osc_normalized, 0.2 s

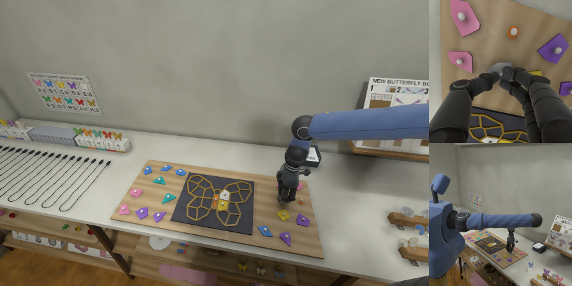R 566 -482 45, 0 0 -100, -96 27 0, 2, tips 0 -14 176, 15 13 178, -15 9 177. Head -17 38. Camera 138 -34 779, 75 -23 -62, -29 -96 0

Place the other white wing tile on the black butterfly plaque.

[0.014, 0.037, 0.129, 0.000, 0.000, 0.000, 0.99, 0.000, 0.000, 0.000, 0.000, 0.000, 0.000, 0.000, 0.000, 0.000, 0.000, 0.000]
